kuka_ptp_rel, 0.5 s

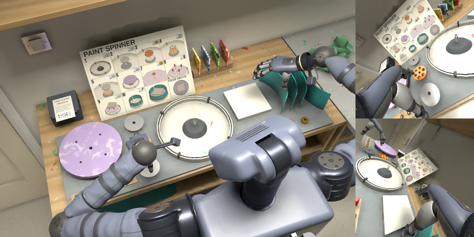R joints 70 75 -68 97 118 -52 -45, 542 -323 178, 15 20 -97, 57 78 25, 96, tips 15 -12 123, 21 106 124, 4 106 125, -13 107 122, -28 104 102. L joints 38 54 -42 143 38 -100 65, 413 203 123, -1 0 -100, -100 -4 1, 96, tips 15 12 123, 21 -106 124, 4 -106 125, -13 -107 122, -28 -104 102. Torso joints 676. Base. Camera -208 246 1199, 56 -15 -82, -30 -95 -3

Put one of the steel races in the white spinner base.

R: PTP_REL {A1 -0.08, A2 0.00, A3 -0.01, A4 -0.09, A5 0.09, A6 0.02, A7 -0.16}
L: PTP_REL {A1 -7.52, A2 0.72, A3 -5.44, A4 -3.30, A5 -10.59, A6 8.59, A7 0.90}
